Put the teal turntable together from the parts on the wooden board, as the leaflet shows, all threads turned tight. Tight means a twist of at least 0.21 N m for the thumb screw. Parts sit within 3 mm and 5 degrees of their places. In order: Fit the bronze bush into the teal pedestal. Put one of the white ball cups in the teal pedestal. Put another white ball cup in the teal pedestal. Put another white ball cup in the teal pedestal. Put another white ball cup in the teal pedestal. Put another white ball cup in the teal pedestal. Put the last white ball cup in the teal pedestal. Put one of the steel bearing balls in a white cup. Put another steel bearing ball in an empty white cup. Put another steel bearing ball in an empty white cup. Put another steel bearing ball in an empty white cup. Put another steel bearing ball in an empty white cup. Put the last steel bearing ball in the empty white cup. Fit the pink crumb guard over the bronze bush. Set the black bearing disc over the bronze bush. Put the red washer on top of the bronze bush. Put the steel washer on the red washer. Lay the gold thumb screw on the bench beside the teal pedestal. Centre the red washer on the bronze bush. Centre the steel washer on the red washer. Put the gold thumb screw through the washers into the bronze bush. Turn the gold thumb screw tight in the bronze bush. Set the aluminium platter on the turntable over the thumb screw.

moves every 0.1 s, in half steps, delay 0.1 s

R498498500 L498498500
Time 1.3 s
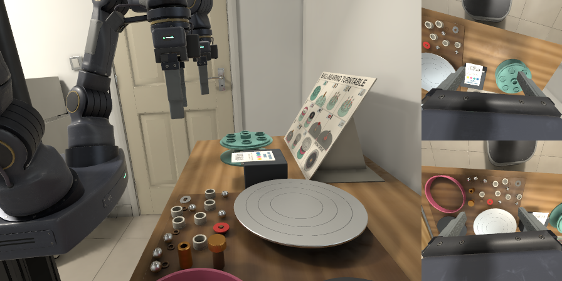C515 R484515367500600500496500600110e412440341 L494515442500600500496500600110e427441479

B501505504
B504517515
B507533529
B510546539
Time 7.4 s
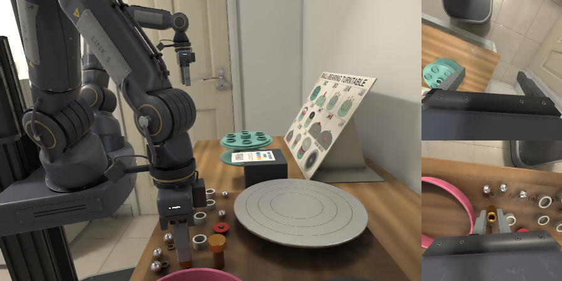C515 R482570344500600500491500600021e442447364 L475515527500600500481500598110e398439523

R521452570500494500500
R529458592500490500500
R531466600500488500500
R535472602500486500500
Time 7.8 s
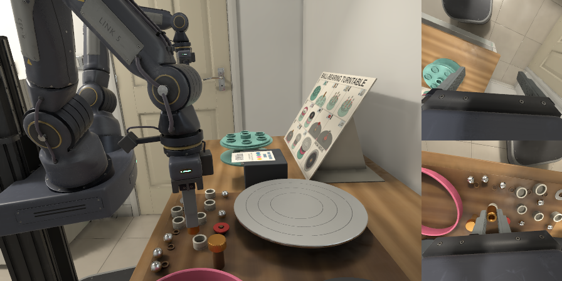C515 R486561356500600500487500599021e436443368 L474515527500600500481500598110e398439523

R535472604500486500500
R533472602502486500500
R533472602502488500500
R535472602502488500500
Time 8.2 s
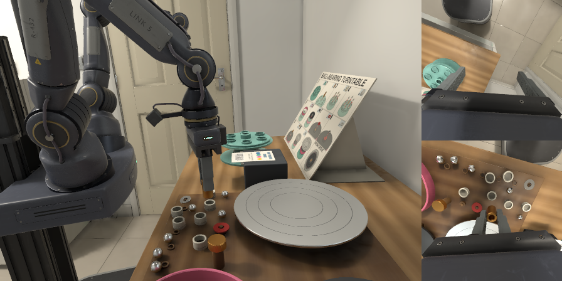C515 R494556377500600500477500597021e438442372 L474515527500600500481500598110e398439523

R535474604500486500500
R535474606500486500500
R533478604500486500500
R535482604502486500500
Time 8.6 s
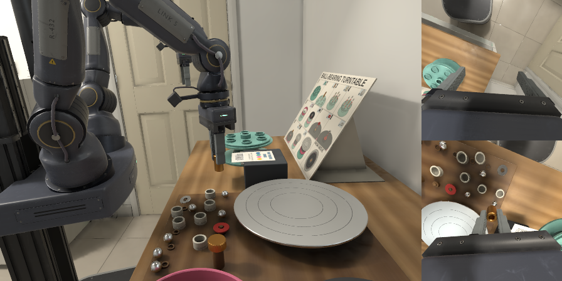C515 R501551399500600499469500595021e444443377 L474515527500600500481500598110e398439523

R535488606502486498500
R535490608502486498500
R535492604500488500500
R535494604500488500500
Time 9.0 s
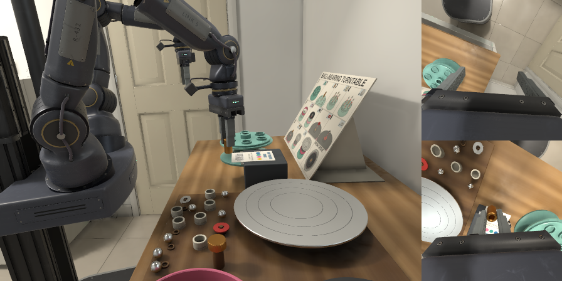C515 R508548421500600500459500591021e453445387 L474515527500600500481500598110e398439523

R535494604500486500500
R535492608502486498500
R535492606502486498500
R535494604500486498500
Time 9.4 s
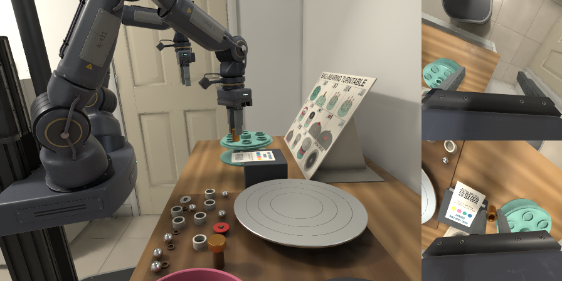C515 R515547442499600500451500587021e462450399 L474515527500600500481500598110e398439523

R535494602500488500500
R533496602500490500500
R531500594502494500500
R523506568
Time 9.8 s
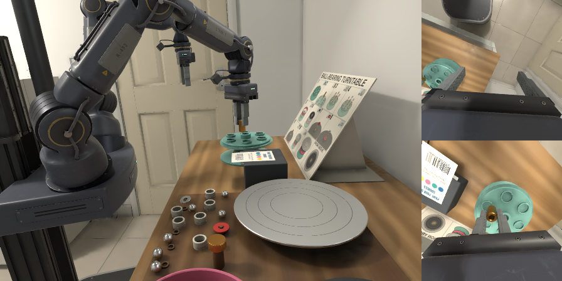C515 R523546467499600499443500582021e471462418 L474515527500600500481500598110e398439523

R513510540
R506508518
hold
hold
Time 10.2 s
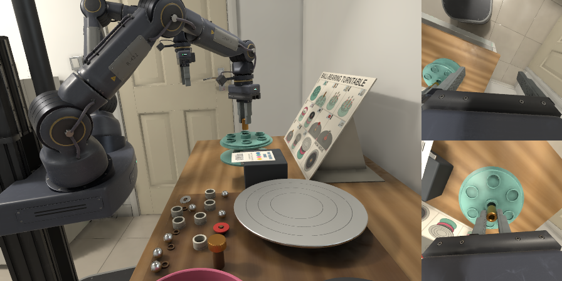C515 R526548475499600500443500582021e473466422 L474515527500600500481500598110e398439523

hold
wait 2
R498498494
hold
hold
